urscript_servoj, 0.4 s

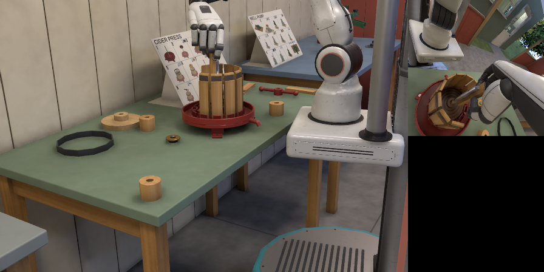R joints 15 14 95 -110 -126 80, 476 -26 991, 2 6 -100, -60 80 4, 17, tips 25 39 155, 24 93 157, 9 62 96, -14 59 85, -30 57 77. Torso joints 420. Base. Camera -25 1487 1302, 31 -89 -34, -95 -32 -3
servoj([0.2605, 0.2455, 1.6558, -1.9165, -2.2051, 1.4000])
rq_move(223)
set_thumb([0.025, 0.039, 0.155])
set_index([0.024, 0.093, 0.157])
set_middle([0.009, 0.062, 0.096])
set_ring([-0.014, 0.059, 0.085])
set_little([-0.030, 0.057, 0.077])
set_torso([0.420])
set_base([0.000, 0.000, 0.0000])

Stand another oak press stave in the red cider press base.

servoj([0.2015, 0.3158, 1.5787, -1.9234, -2.2124, 1.4734])
rq_move(251)
set_thumb([0.026, 0.044, 0.152])
set_index([0.025, 0.087, 0.155])
set_middle([0.009, 0.063, 0.092])
set_ring([-0.014, 0.060, 0.082])
set_little([-0.030, 0.058, 0.074])
